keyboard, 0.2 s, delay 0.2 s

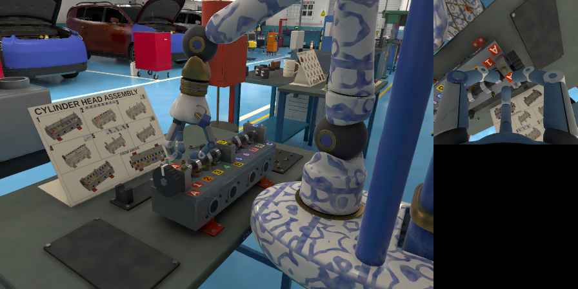R -69 298 676, -14 99 -3, -98 -14 14, 24, tips 0 -20 132, 17 10 133, -17 10 132. Base. Camera 507, 1 37 93, 100 -2 0

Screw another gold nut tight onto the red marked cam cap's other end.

> d29 r19 w34 q1 l1 x1
